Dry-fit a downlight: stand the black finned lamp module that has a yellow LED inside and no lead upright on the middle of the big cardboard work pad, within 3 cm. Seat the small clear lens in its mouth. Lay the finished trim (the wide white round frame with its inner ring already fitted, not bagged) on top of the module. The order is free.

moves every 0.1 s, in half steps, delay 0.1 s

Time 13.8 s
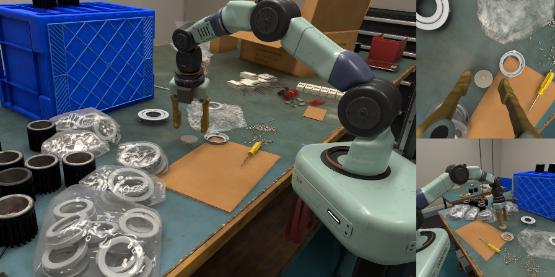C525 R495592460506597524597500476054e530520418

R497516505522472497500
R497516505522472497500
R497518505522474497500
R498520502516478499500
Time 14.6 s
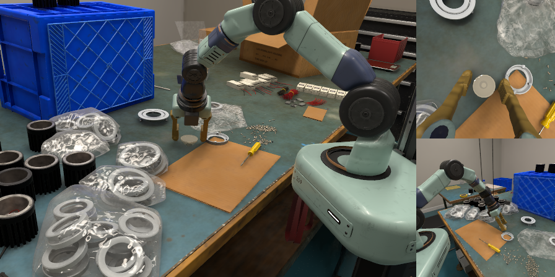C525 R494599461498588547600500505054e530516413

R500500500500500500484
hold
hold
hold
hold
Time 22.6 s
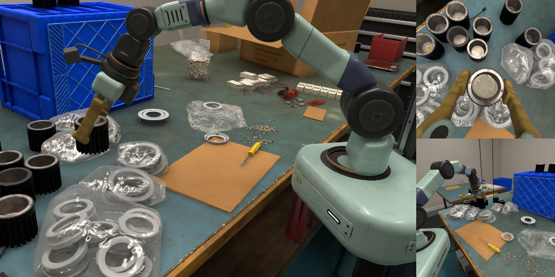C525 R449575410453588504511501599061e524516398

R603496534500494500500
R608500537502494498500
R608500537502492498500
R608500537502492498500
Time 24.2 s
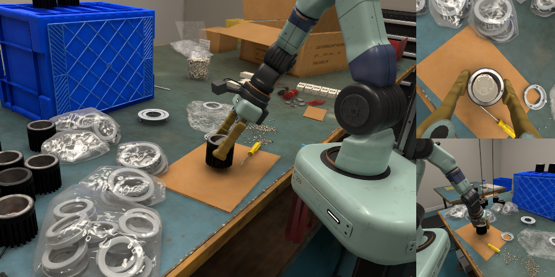C525 R510592431453588497495500600061e555498409

hold
R500506500
R500514500
R502516500
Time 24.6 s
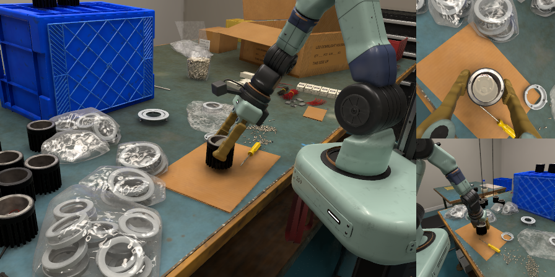C525 R510593431453588497495500600061e555498409

R502510500
R502506500
hold
hold
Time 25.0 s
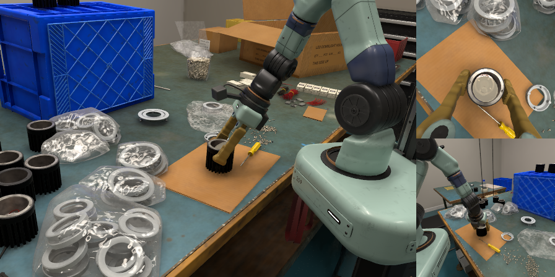C525 R511594431453588498495500600061e554499411

R500500500
hold
hold
hold
R500500500500500500518
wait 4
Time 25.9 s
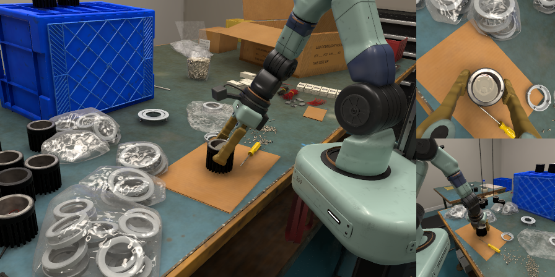C525 R511595431453588498495500600061e554499411

hold
hold
hold
R500488498499500496500
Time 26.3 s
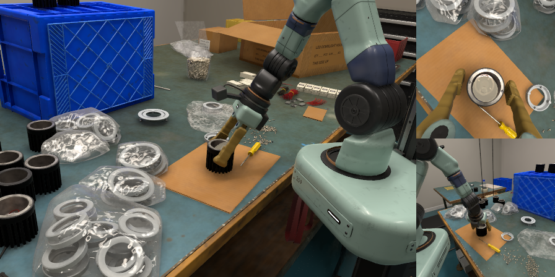C525 R511595431453588498495500600079e554499411

R500478500500500488500
R502480500501500484500
R502486502502500481500
R502486502501500477500
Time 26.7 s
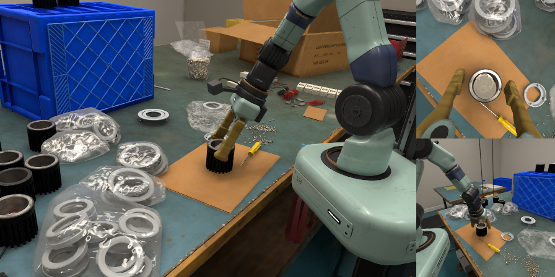C525 R511591431461592498495500600079e555498407

R502486500501500475500
R504484499500500469500
R506480501501500465500
R509478502502502463500
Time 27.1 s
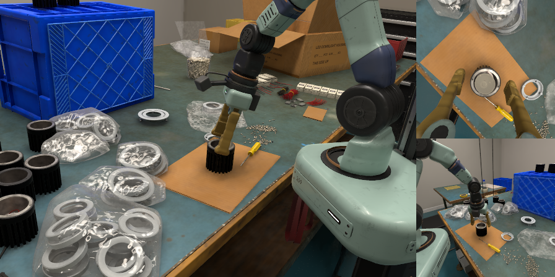C525 R511587431480598498494501600079e553497405

R507478503503502465500
R504486501501500477500
R502496502500500492500
hold
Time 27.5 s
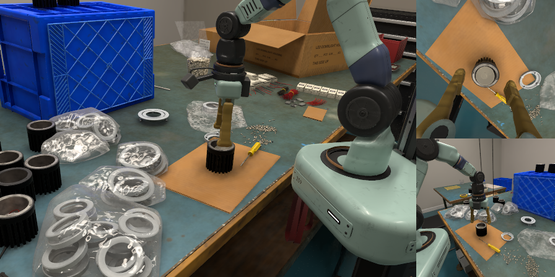C525 R513584431500600500495500600079e548499405

R500500500500500500460
R500500500500500500460
R500500500500500500460
R500500500500500500460
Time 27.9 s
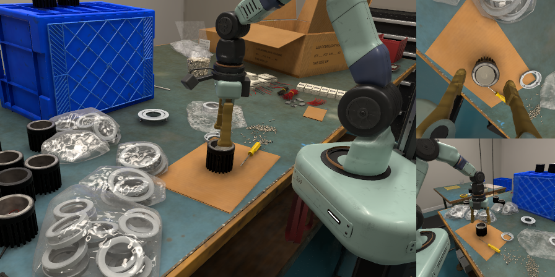C525 R513584431500600500495500600067e548499405

R500500500500500500460
R498500500500500500464
hold
R500500500
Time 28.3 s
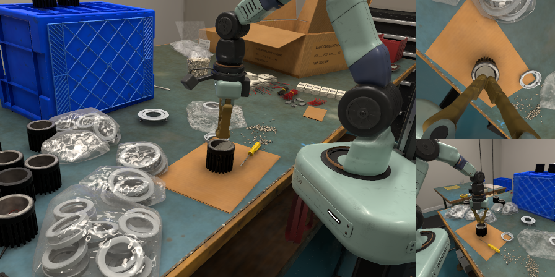C525 R513584431500600500495500600000e548499405

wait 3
R504504499
R506510499
R506514501
R506514499
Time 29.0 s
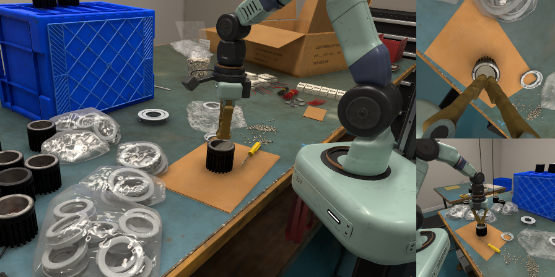C525 R513585431500600500495500600000e548499405

R502514500
R500516500
R498516500
R496514499
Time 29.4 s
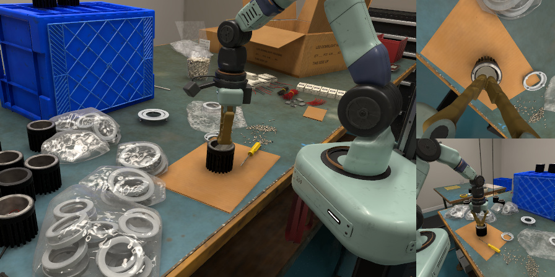C525 R514588431500600500495500600000e547500406

R494514499
R492518500
hold
hold
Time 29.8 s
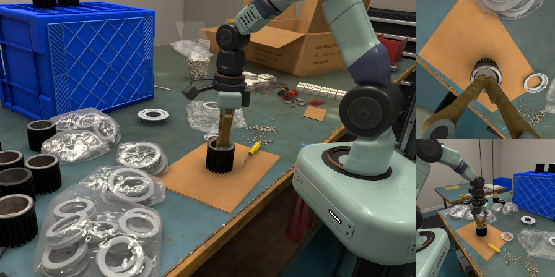C525 R513589431500600500495500600000e546500407

hold
R494488501
R490462500
R486442501
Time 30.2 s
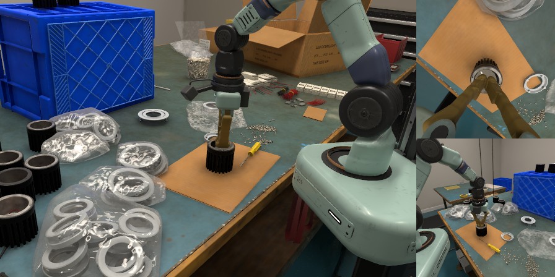C525 R513589431500600500495500600000e546501406

R485440499
R489460498
hold
hold
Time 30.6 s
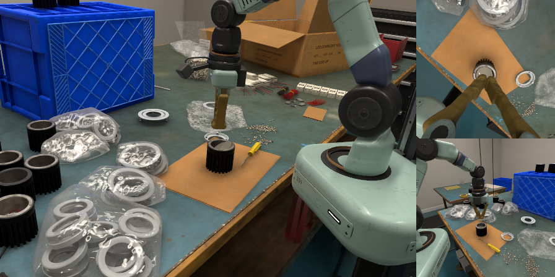C525 R510578431500600500495500600000e548499404

hold
R513516501
R525530501
R527534503
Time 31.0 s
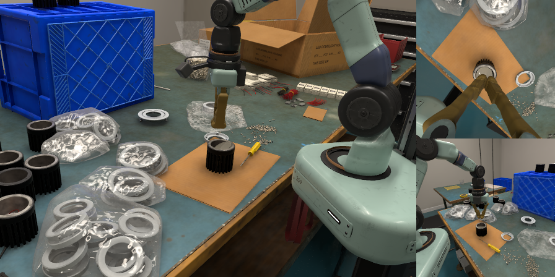C525 R511579431500600500495500600000e548499404

R521532502
R512528500
R506522499
R500514500
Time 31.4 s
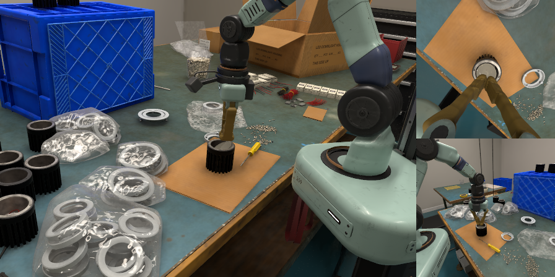C525 R515586431500600500495500600000e549499405

R498510502
R498508500
R498508500
R496508499
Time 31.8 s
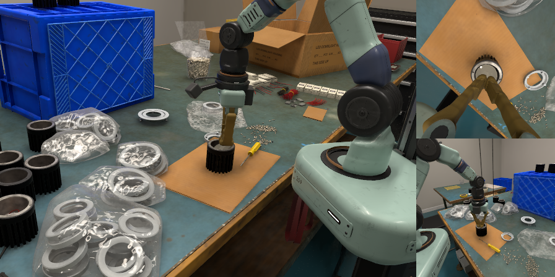C525 R515589431500600500495500600000e548500406

R496506499
R496506501
R498506500
R498506500
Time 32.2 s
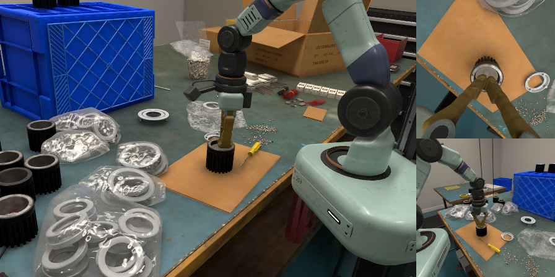C525 R514590431500600500495500600000e547500407

R500506500
R500504500
hold
hold
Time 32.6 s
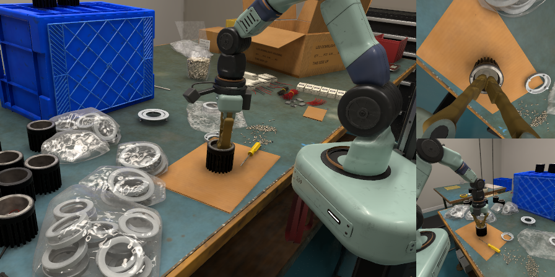C525 R514591431500600500495500600000e546501407

R500474500500502502500
R497448505501504504540
R482438522504514511540
R466448544508522521540
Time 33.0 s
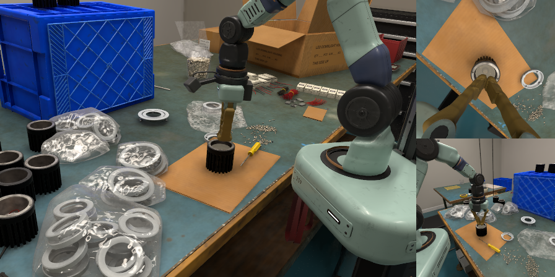C525 R513584432498600501498499600000e549499405

R452470565510526527540
R445492577510528527540
R441504582512528526540
R441506582512528528540
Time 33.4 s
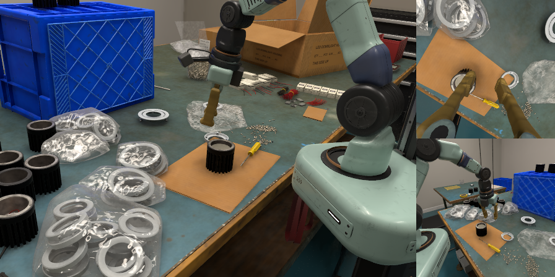C525 R503579445481598509517494598048e549500408

R443508581512530528540
R443510581514530528520
R441512582514528528500
R441514582512528528500
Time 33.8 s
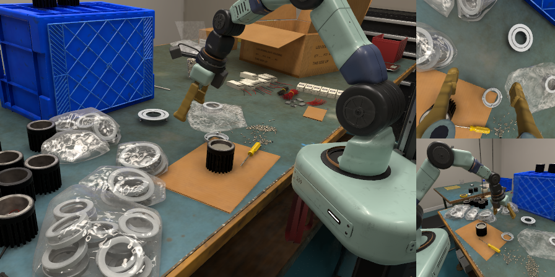C525 R491581462466591523539492592100e544505415

R443518581512528528500
R445520579514528528500
R445522579514530528500
R447524577512528528500
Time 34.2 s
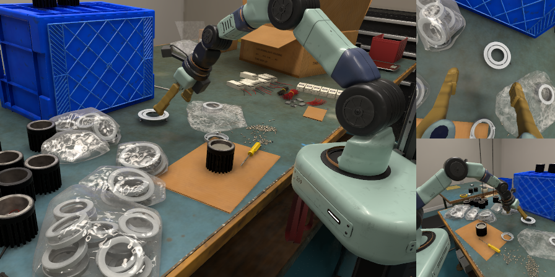C525 R479585479455581537558494581100e538515422

R451526569512526526500
R459522560511522522500
R474512534507514515500
R490504512
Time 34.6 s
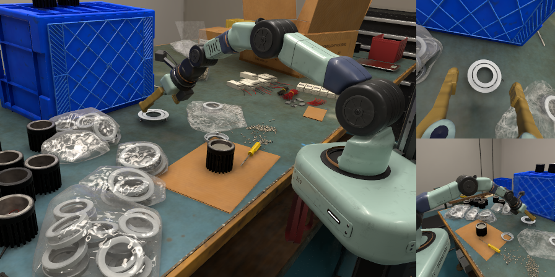C525 R470590493450571551571500570100e533529428

hold
hold
R493518506
R488536513
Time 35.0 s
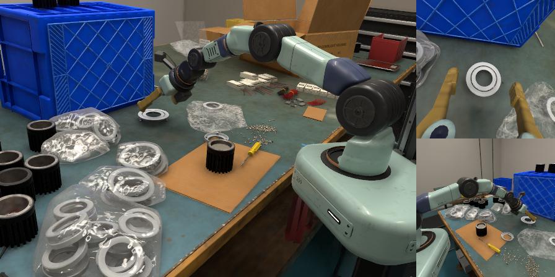C525 R470590493450569552572501569100e532531428

R488544513
R492540510
R495532505
R497524505
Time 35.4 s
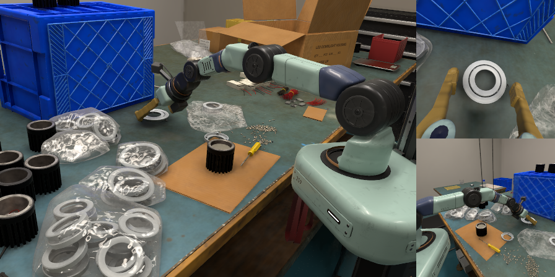C525 R467599495450570552572500569100e531542430

R496514503
hold
hold
R500498500500500500480
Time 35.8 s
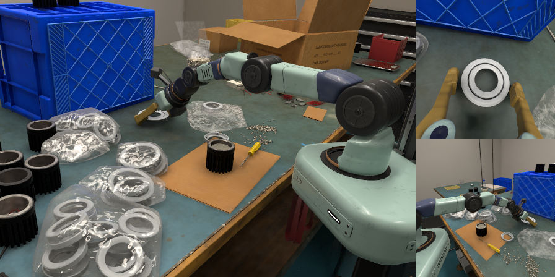C525 R467601496450569552572500569100e530547430

hold
hold
hold
hold
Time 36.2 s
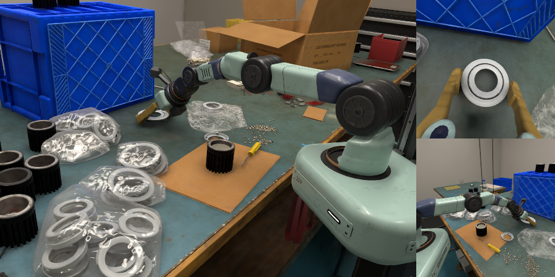C525 R467601496450569552572500569088e530547430

hold
R500502500500500500491
hold
hold
R507476492500508498500
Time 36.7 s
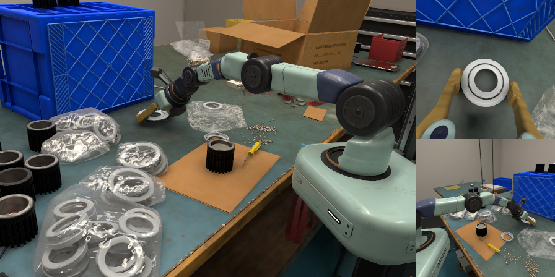C525 R467601496450569552572500569088e530548430

R513450485500516498500
R516434478500520500500
R519438474500520500500
R524446466500520500500
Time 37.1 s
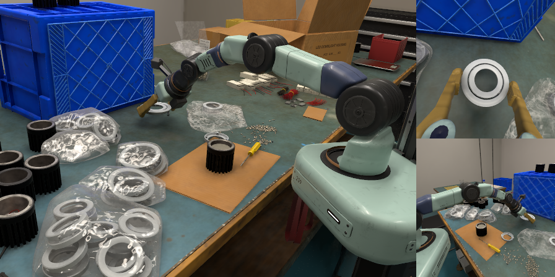C525 R469595494454570555577500564088e530535427

R527454462500520500500
R531464455500520500500
R536472449500522500500
R541484440500524500500
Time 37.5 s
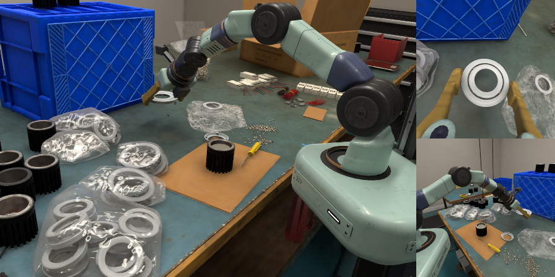C525 R475583486464570562586500550088e532520420

R547494433500526498500
R555498421500528498500
R561500412500532500500
R566502406500534500500
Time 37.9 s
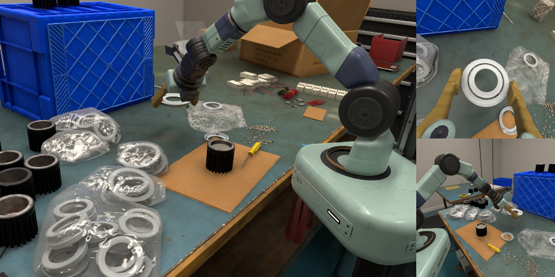C525 R484581471475569568594500534088e534510410

R566504406498536498500
R566504406498536498500
R567504408498534498500
R564504413500530498500
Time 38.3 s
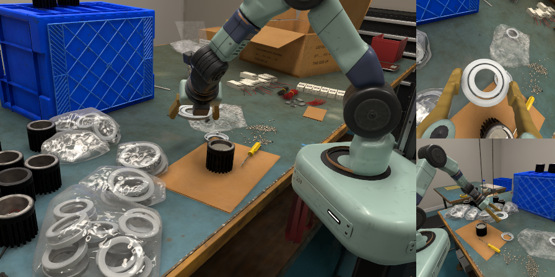C525 R498581452492569572599501511088e537504399

R557502419500526498500
R547502431
R538502447498506498500
R523502471
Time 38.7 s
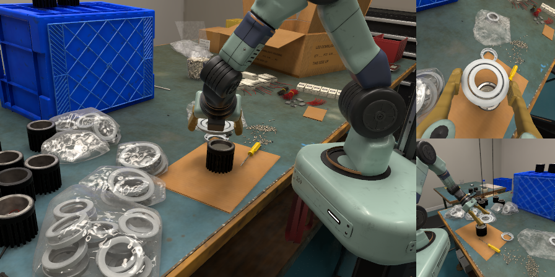C525 R510581435503569572600501495088e540501391

R508502488
hold
hold
R500518500
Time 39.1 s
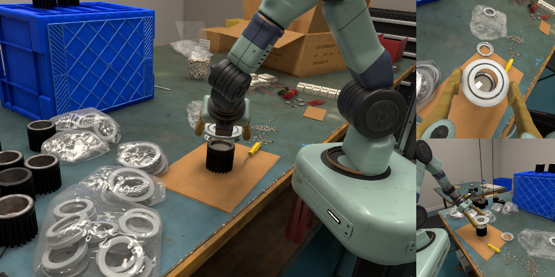C525 R513581431504570572600500494088e541500389

R500536500
R498538500
R498528498
R500514498
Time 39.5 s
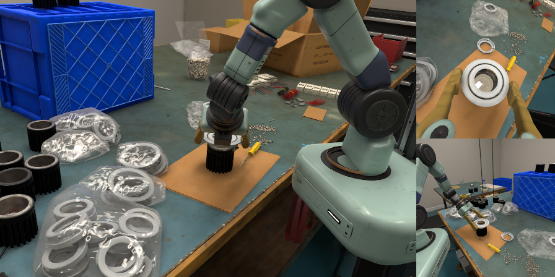C525 R512587431505569572600500493088e537503389

hold
hold
hold
R498500500
hold
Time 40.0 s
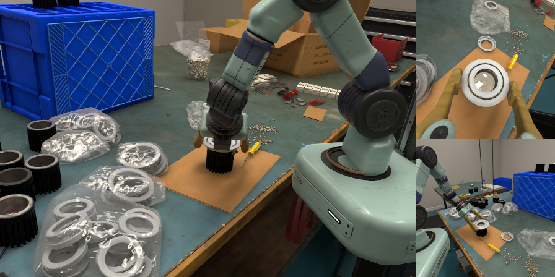C525 R512589431504569572600500494088e536504389

hold
hold
R500500500500500500512
hold
hold
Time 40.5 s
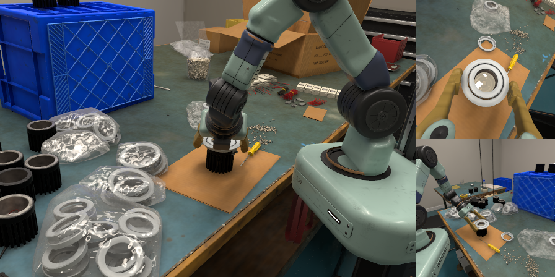C525 R512589431504570572600501493088e536504389

hold
hold
R500478502
R500450502
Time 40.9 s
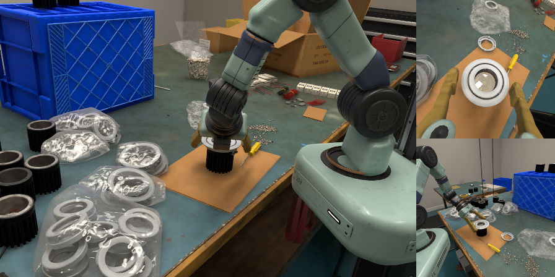C525 R512588431504570572600500493100e536504389

R502430502
R502424500
R502444500
R500476500
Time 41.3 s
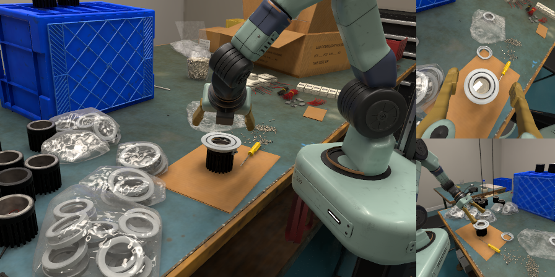C525 R512574431504570571600501494100e545498390

hold
hold
hold
hold
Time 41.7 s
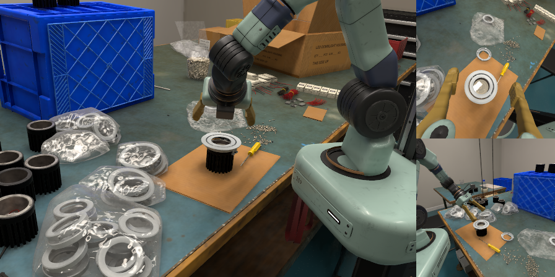C525 R512573431504570572600500493100e547497390

hold
hold
hold
hold
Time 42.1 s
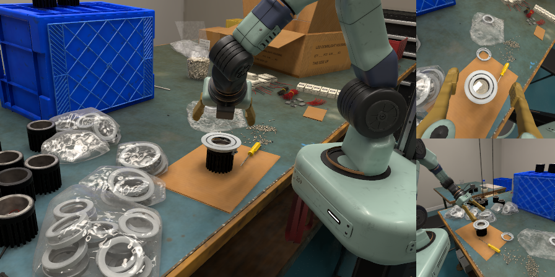C525 R512573431504570572600500493100e547497389

hold
hold
hold
hold
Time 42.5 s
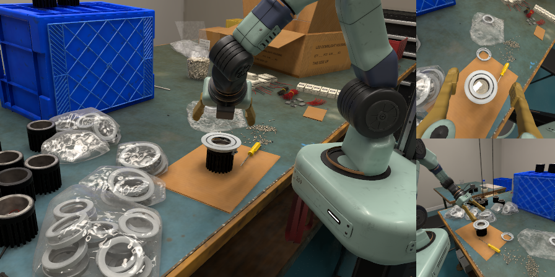C525 R512573431504570572600500493100e547497389

done
